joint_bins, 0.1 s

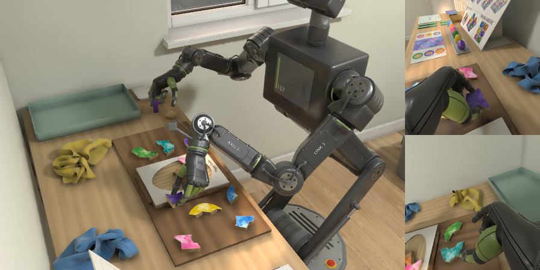R joints -24 42 37 135 60 -60 63, 397 -334 140, 44 66 -61, 83 -56 0, 41, tips 15 9 124, 15 85 125, 7 44 74, -10 40 66, -21 39 60. L joints 43 -3 -45 88 -22 -114 119, 566 56 77, 54 -11 -84, -19 -98 0, 15, tips 15 -25 124, 15 -67 125, 6 -45 63, -10 -43 56, -22 -42 51. Torso joints 347. Base. Camera 1010 866 953, -45 -68 -58, -84 55 0

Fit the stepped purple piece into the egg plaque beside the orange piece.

128 128 128 128 128 128 128 108 128 128 128 128 128 128 128 128 128 128 128 128 128 128 128 125 137 125 142 139 136 117 1 128 128 128 128 128 128 128 128 128 128 128 128 128 128 128 128 128 128 128
